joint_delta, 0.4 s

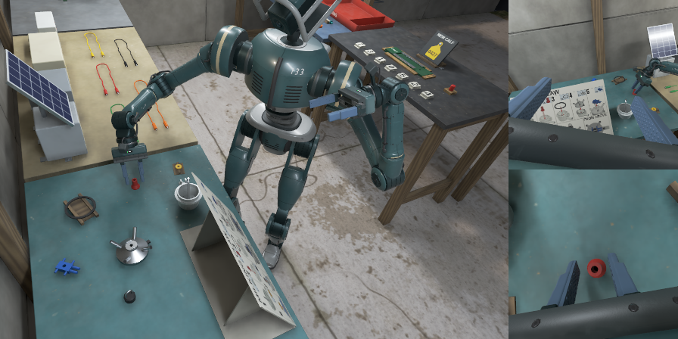R joints 15 50 -12 96 -112 75 -34, 487 -342 40, 35 35 -87, 71 -70 0, 40. L joints 42 43 21 140 -86 87 -5, 351 198 466, 64 -74 -21, -76 -56 -33, 110. Torso joints 400. Base. Camera 1155 281 983, -69 -20 -70, -39 91 12

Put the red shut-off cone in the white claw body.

R497501501503498496500470 B500500500
